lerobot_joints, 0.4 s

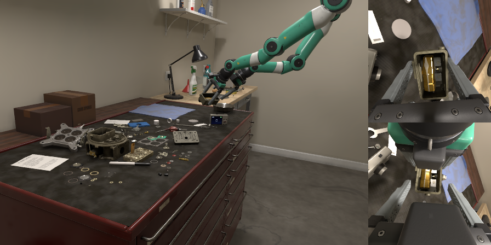R joints -22 21 69 -3 -41 -43, 520 5 161, 72 26 -65, 68 -48 56, 80. L joints -13 44 29 4 -37 -112, 573 56 130, 56 -17 -81, 67 -48 57, 68. Torso joints 627. Base. Camera 113 1591 406, 35 -90 -26, -93 -37 4
{"right_j1.pos": -22.3, "right_j2.pos": 20.8, "right_j3.pos": 69.4, "right_j4.pos": -3.0, "right_j5.pos": -40.6, "right_j6.pos": -43.5, "right_grip.pos": 100, "left_j1.pos": -13.1, "left_j2.pos": 43.8, "left_j3.pos": 29.2, "left_j4.pos": 4.0, "left_j5.pos": -37.2, "left_j6.pos": -111.5, "left_grip.pos": 86, "t1.pos": 627.1, "forward.pos": 0.0, "left.pos": 0.0, "turn_left.pos": 0.0}

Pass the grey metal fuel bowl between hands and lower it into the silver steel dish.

{"right_j1.pos": -22.2, "right_j2.pos": 23.2, "right_j3.pos": 63.1, "right_j4.pos": -2.7, "right_j5.pos": -36.3, "right_j6.pos": -43.8, "right_grip.pos": 100, "left_j1.pos": -13.0, "left_j2.pos": 43.3, "left_j3.pos": 30.4, "left_j4.pos": 4.3, "left_j5.pos": -37.7, "left_j6.pos": -111.7, "left_grip.pos": 73, "t1.pos": 627.3, "forward.pos": 0.0, "left.pos": 0.0, "turn_left.pos": 0.0}
